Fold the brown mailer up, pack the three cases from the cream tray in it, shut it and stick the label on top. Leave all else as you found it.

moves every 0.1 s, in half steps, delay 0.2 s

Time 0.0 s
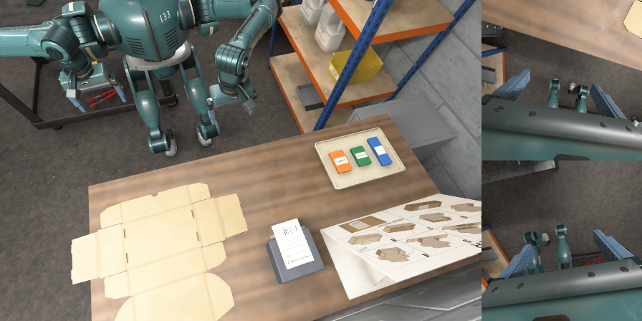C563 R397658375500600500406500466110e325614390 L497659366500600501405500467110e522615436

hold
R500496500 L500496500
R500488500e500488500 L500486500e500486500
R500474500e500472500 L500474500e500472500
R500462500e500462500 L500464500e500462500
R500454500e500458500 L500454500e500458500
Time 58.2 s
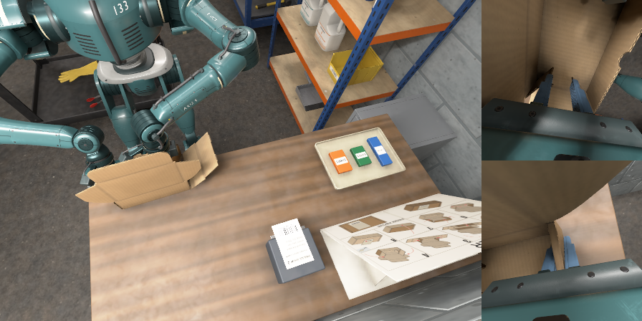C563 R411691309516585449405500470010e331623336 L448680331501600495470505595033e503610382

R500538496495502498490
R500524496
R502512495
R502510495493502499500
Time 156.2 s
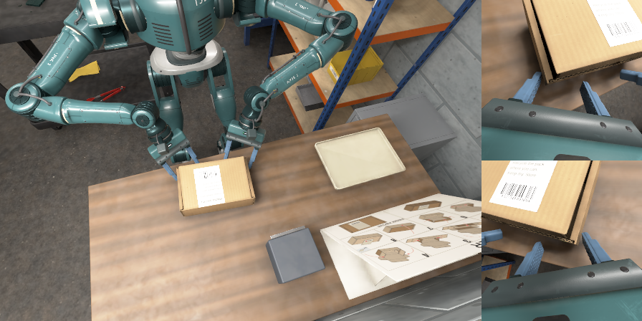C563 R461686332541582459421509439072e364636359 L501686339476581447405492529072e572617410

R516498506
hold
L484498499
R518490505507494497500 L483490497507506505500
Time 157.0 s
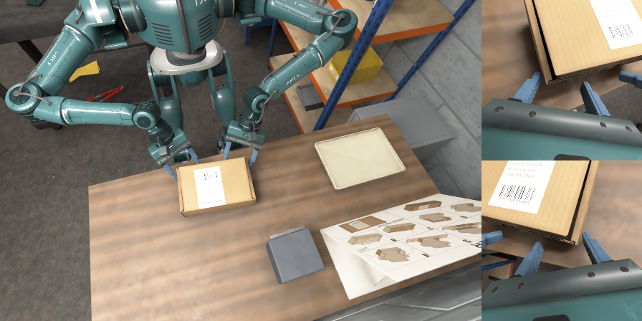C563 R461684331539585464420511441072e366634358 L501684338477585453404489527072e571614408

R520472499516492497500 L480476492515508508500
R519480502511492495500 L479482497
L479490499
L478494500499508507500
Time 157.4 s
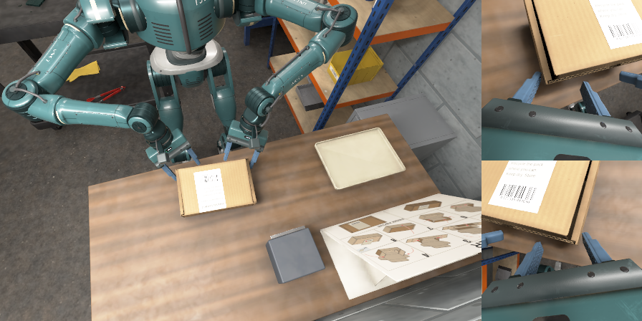C563 R461680330537590476420517442072e368629356 L501679337475590464405483525072e569610406

L478496500
hold
R519494507501494493500 L479496499499506507500
R521484501509494496500 L480486494508506507500
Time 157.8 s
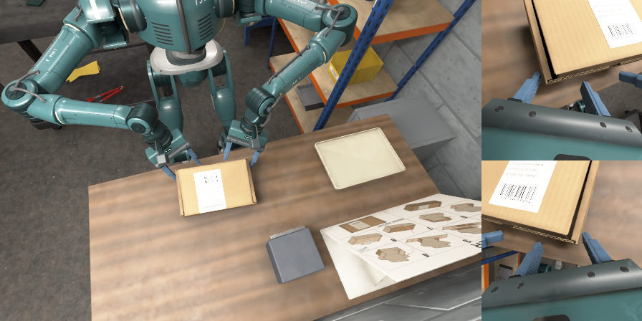C563 R461679330537590477420517442072e368629356 L501679337474590465405483525072e568610406

R521472497519492498500 L481476489518508509500
R522466494522492496500 L482470486520508510500
R522466491524494495500 L481470485521506512500
R522468490525494497500 L481472485521506512500
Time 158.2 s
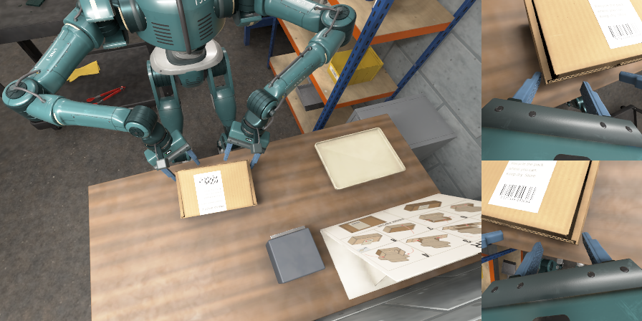C563 R462676328535593485420521444072e370628355 L502676335473593473405479523072e567609404

R522470490523494498500 L481474483521506512500
R523470489522494496500 L482476482521506512500
R523470487524494495500 L481474480521506512500
R523472487522494496500 L481476480521506512500
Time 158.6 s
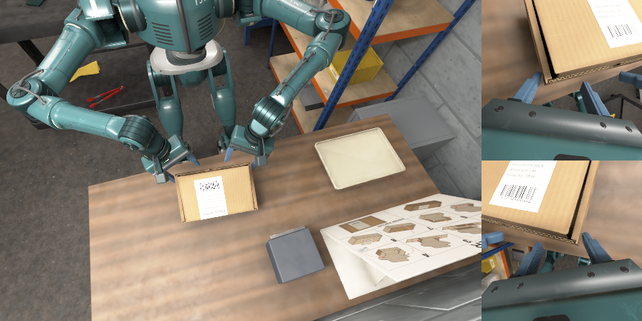C563 R462671324532595501418528449072e375625352 L502670331470595489406472518072e562609399

R524472486522494496500 L481478480521506512500
R523474484522494496500 L481480480521506512500
R523474482524496495500 L482480477522504514500
R523476482524496495500 L482480476522504514500
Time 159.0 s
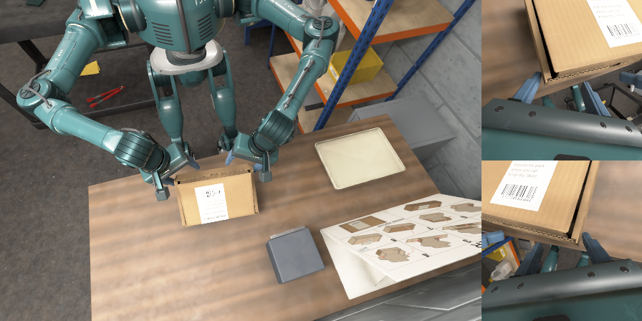C563 R463666319528594520417535456072e386622349 L503665326466594508407466512072e551610391

R523478484522496494500 L481482478520504513500
R522484494514496493500 L479488488511506510500
L478496495
L478498500498504510500
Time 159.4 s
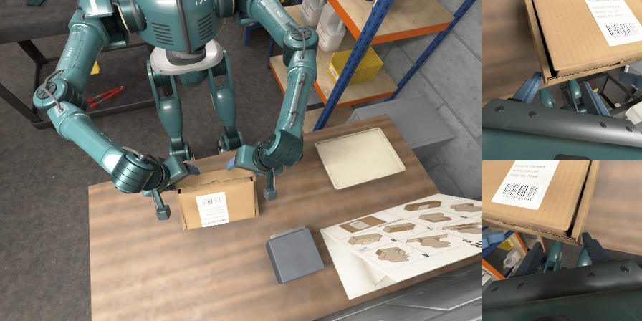C563 R464663315527590534416539461072e396621348 L504662322464591522408461506072e538612384

hold
hold
R518504518488496488500 L474506510487504506500e538488519
R515514531476496487500 L474516524475504503500e575482535
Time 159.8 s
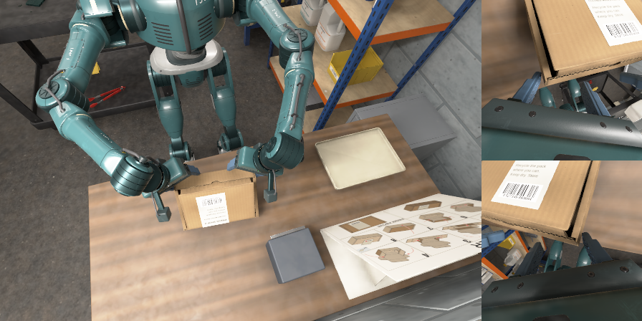C563 R464663315526590534416539461072e397621348 L504662322463590522408461506072e538612384

R516518537472496487500 L473522531470504503500e582494545
R515520535472496487500 L474524528469506504500e569500542
R514522533473496486500 L475526526470506503500e557502539
R514522533473496486500 L473526526470504503500e545498534
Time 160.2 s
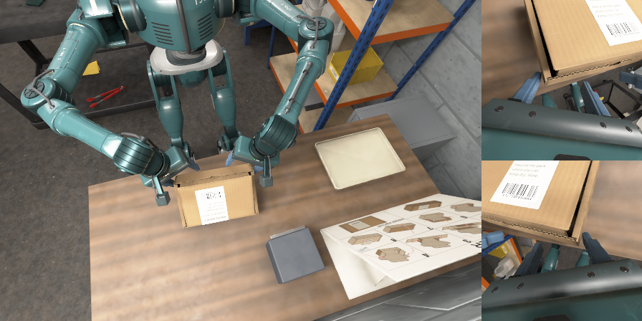C563 R463667320529594515418533453073e384623350 L503666328467595503407467514072e554608393

R513524531472496487500 L472526525469504504500e540500532
R515524531472494487500 L474526524470506503500
R514526529473494486500 L475528521470506503500
R513528527473494486500 L476528520470506503500
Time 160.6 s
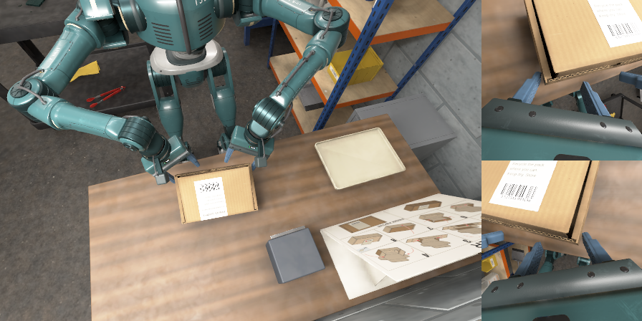C563 R462672325532595497419526448072e376625352 L502672332471595486405474520072e561607399

R515528526472494487500 L476530520470508501500
R516528523471494490500 L477530518470508501500
R515530522472494489500 L477530516470506501500
R514530520474492488500 L476530514472506502500
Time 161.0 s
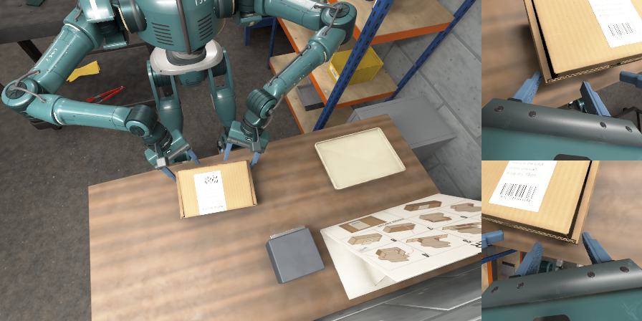C563 R462679329536591478420518443072e369628355 L501678336475591466405483525072e567608404

R515522517480492490500 L477522511479508503500
R516514515487492491500 L478514509487508504500e503510501
R517508512490492494500 L478508506488508503500e499508498
R516506510492492493500 L480506505488508503500
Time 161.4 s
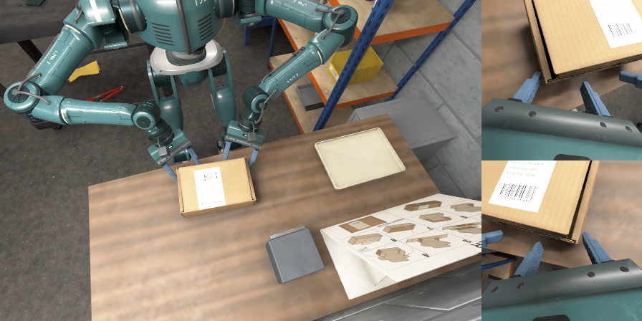C563 R461685331539584463421510440072e366632357 L501684339477584451404490527072e570611407

R506504508 L492504506
R493500503 L505500506
R480500501 L516500506
R474500497499498498500 L525500506
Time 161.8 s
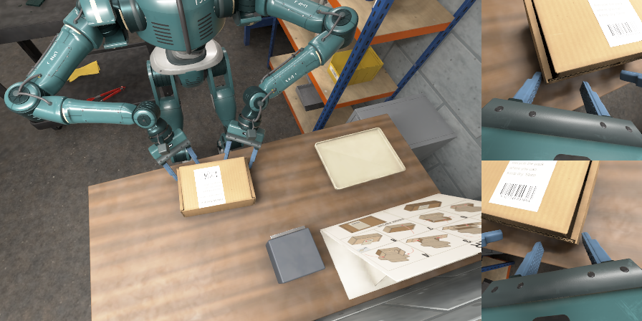C563 R460686332542581460422509438070e363634359 L501686340476581447405491530070e572613409

R481500498 L518500505
R493500499
hold
hold
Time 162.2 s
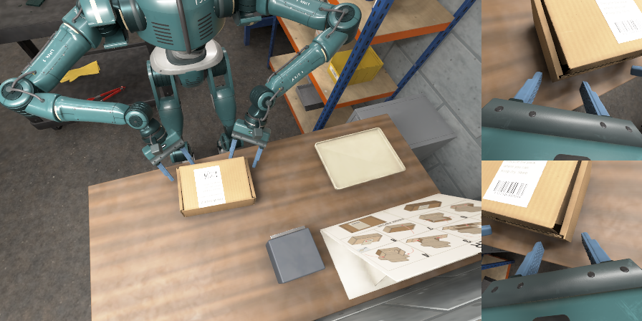C563 R457686332543581460423510437070e359633361 L505686341474581447405490531070e574613412

R494460512 L503468512
R490420520503502501492e490456498 L511436523
R499410516512510507500 L521424525504496500500
R515420504523518516480 L534426515511490504504e514454538
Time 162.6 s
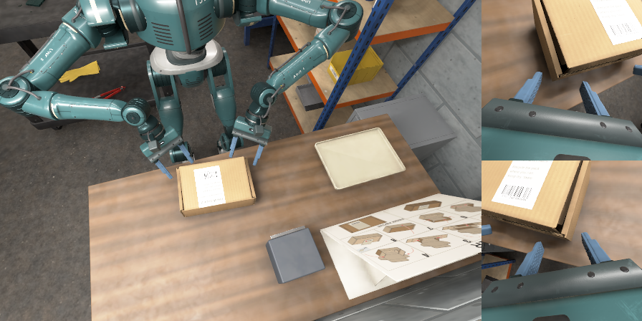C563 R456680333543581460423510437070e359632361 L505681342474581447405490531070e575612414

R536442487534528524500 L554434496519480507500
R550462476543536528483 L572440483525470510504
R565482473545538529500 L575446480528468511500
R575498475543536528493 L574448478528468511503
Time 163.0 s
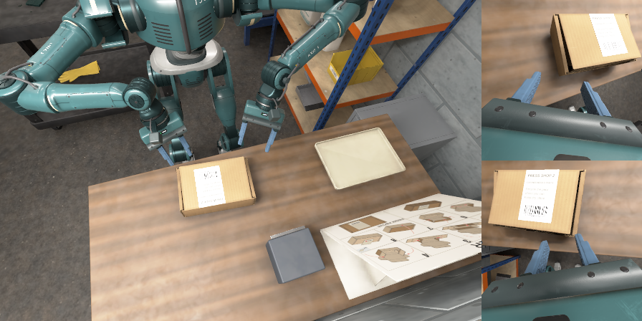C563 R460665332526592471412510453044e369621354 L515666344477585452403485519076e578603422

R568522485534530524500 L573448476528468511500
R554544492524522517500 L573448476528468511500
R531548496513514509500 L549464485519478507500
R510536497 L520486495
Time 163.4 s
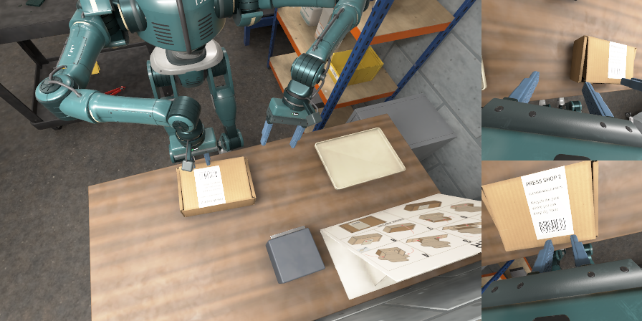C563 R476669328501600498402501480032e404618348 L533653338479592468404474487080e578599423

R501526497 L502500499502498499500
R499524498
R499522498
R499520498
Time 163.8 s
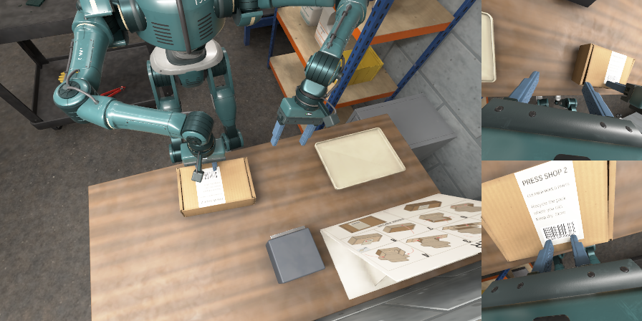C563 R478675328500600500402500482032e406621348 L535651338480593470405474482080e577598423

R499514498 L500500500
hold
hold
hold
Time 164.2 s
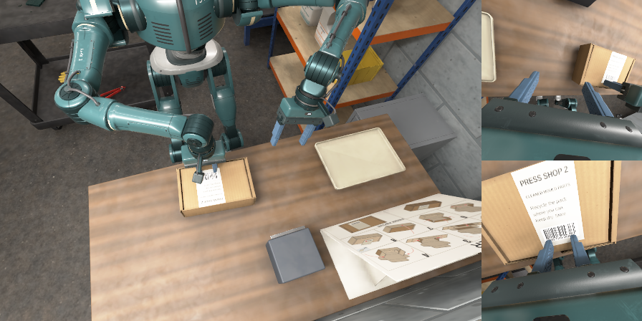C563 R478677328500600500402500482032e406622348 L535651338480593470405474483080e577598423

hold
L503502496
hold
hold
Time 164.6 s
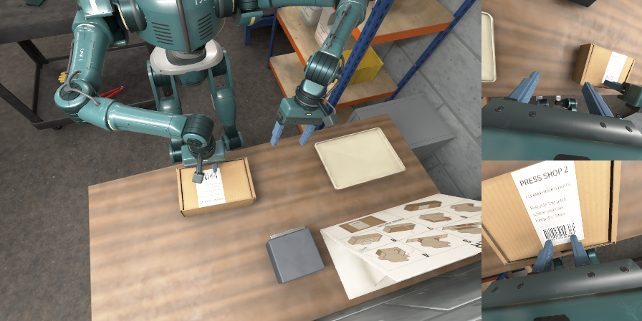C563 R478677328500600500402500482032e406622348 L535651338480593470405474483080e577598423

hold
R497492499
R493472499500498500506
R477438493497500495500
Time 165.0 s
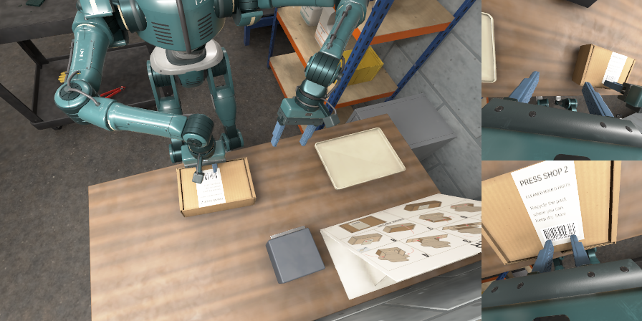C563 R478677328500600500402500482032e406622348 L536651337480593470405474483080e577598422

R452418488495500489517
R419430479490502485500
R395452471486502480519
R385464469484502477500
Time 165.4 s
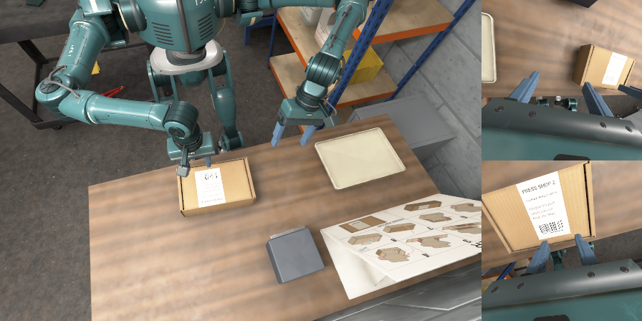C563 R470663326505600497402505482051e399617348 L536651337480593470405474483080e577598422

R386464471484502477519
R383464470485502478500
R393468472488502479500
R431480482491502486500
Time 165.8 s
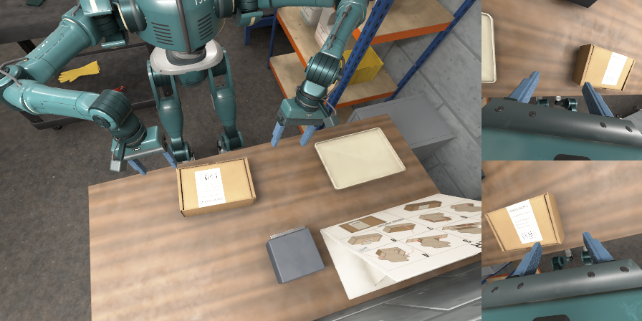C563 R442654318524596483404521482080e363617357 L536651337480593470405474483080e577598422

hold
R502500499
hold
hold
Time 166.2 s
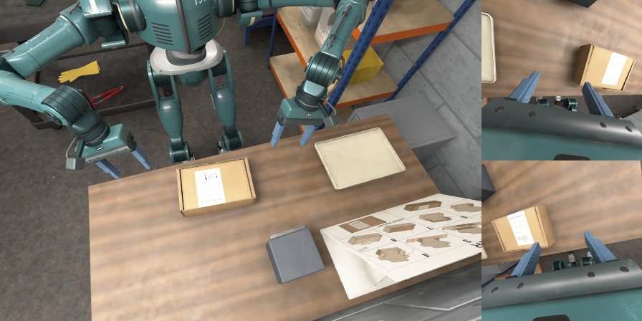C563 R433651316529593479405526482080e354618363 L536651337480593470405474482080e577598422

hold
hold
hold
hold
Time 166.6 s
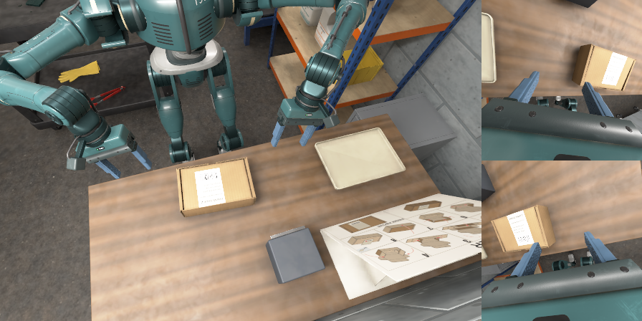C563 R433651316529593479405525482080e354618363 L536651337480593470405474482080e577598422

hold
hold
hold
hold
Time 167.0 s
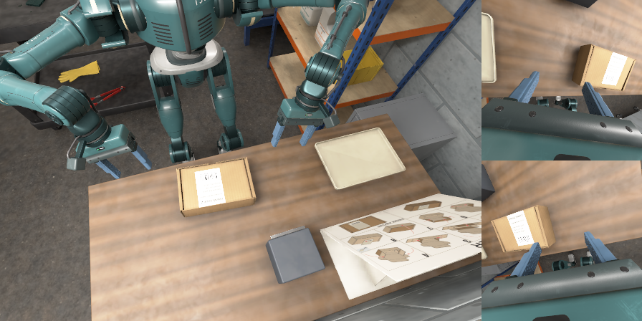C563 R433651316529593479405525482080e354618363 L536651337480593470405474483080e577598422

hold
hold
hold
hold
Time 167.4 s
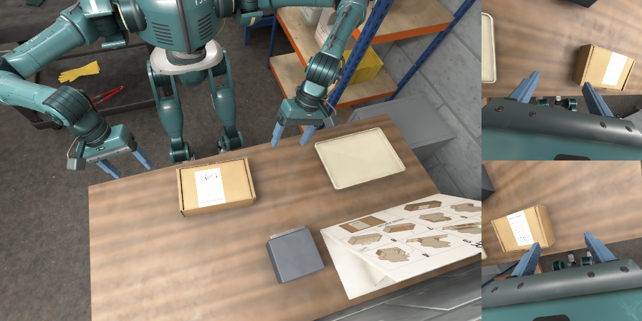C563 R433651316529593479405525482080e354618363 L536651337480593470405474483080e577598422

done
